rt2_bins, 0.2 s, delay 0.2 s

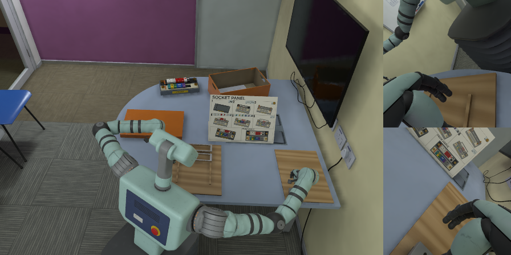R 668 -399 102, 1 0 -100, 86 51 1, 56, tips 13 5 104, 20 74 106, 5 74 105. L 377 222 130, 0 0 -100, 17 99 0, 54, tips 13 -6 104, 20 -72 106, 5 -73 105. Base. Camera -467 -520 1419, 60 42 -68, 58 -81 2

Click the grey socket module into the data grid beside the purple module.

0 127 122 118 128 128 125 78 128 128 128 128 128 128 128 128 128 128 127 128 128 128 128 86 128 128 128 128 128 128 128 128 128 128 128 128
